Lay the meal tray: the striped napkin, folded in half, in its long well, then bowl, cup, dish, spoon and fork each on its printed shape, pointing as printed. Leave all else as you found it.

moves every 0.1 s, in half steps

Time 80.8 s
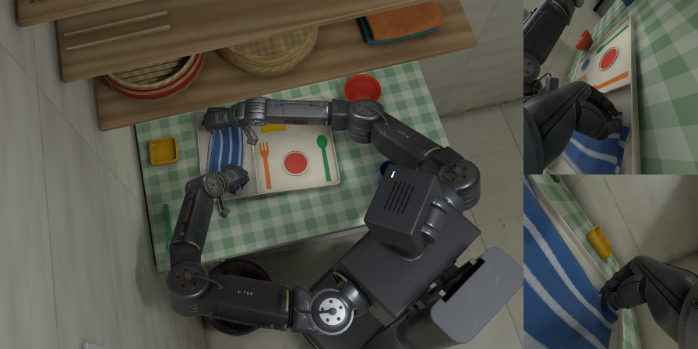C569 R440869428468591525405471486000t512534605i519542606m504542606r489538602l477540592e550831412 L461871382494599511424502435009t513470603i517449605m503448605r489447602l477447592e444800296

Lt499508502i500493502
hold
Lt500507502
hold
Li500499500
Li500502500
Lt501503500i500504499
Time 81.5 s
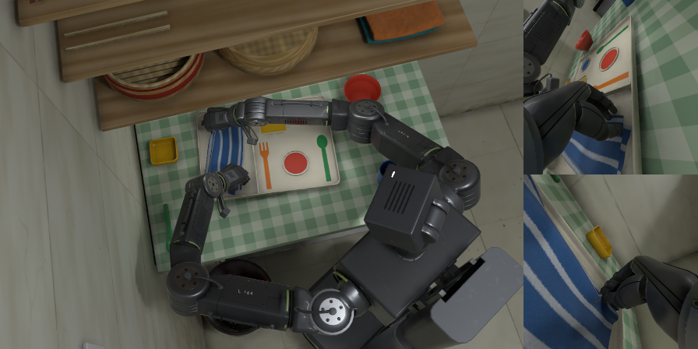C569 R440869428468591525405471486000t512534605i519542606m504542606r489538602l477540592e550831412 L461871383494599510424502436017t512475605i517444606m503447605r489447602l477445592e444800296

L502500499501500497500
L501494497502500495500
L499490496503500490500
L496486491504500488500t501501500
L495490487504500483500t500498500
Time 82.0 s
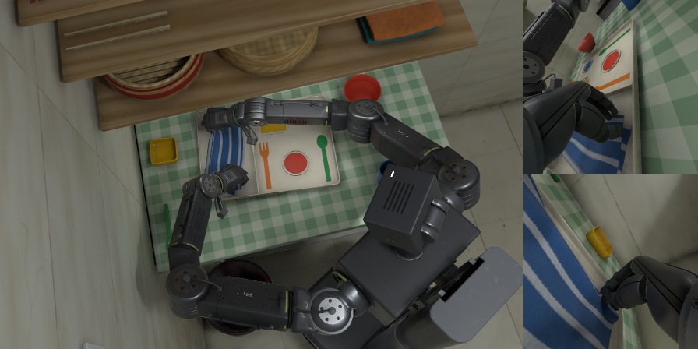C569 R440869428468591525405471486000t512534605i519542606m504542606r489538602l477540592e550831412 L461870382498599512424506436018t513478605i517447605m503447605r489447602l477445592e444801295

L494496485504500483500t500497500
L497504486503500486500t500497500
L498508490502500489500
L500508496
L501506497502502495500
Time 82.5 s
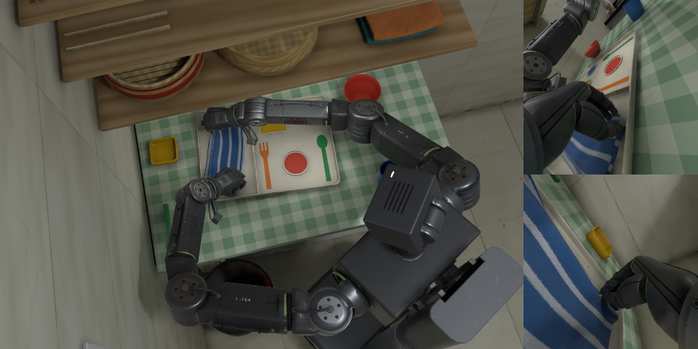C569 R440869428468591525405471486000t512534605i519542606m504542606r489538602l477540592e550831412 L460870380508599514425515436014t513474605i517447605m503447605r489447602l477445592e443806291

hold
hold
L503502501
hold
hold
Lt500501500
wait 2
Lt500501500
hold
L504502500
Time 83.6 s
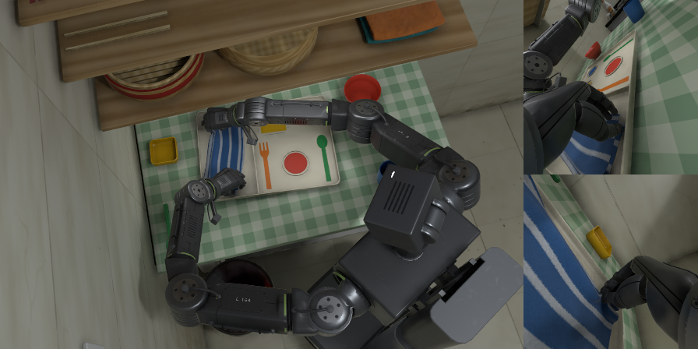C569 R440869428468591525405471486000t512534605i519542606m504542606r489538602l477540592e550831412 L460871380509599514425516436014t513474604i517447605m503447605r489447602l477445592e443807291

L509502501
L514502503
L519502505t500501500
L522500507
L524500506
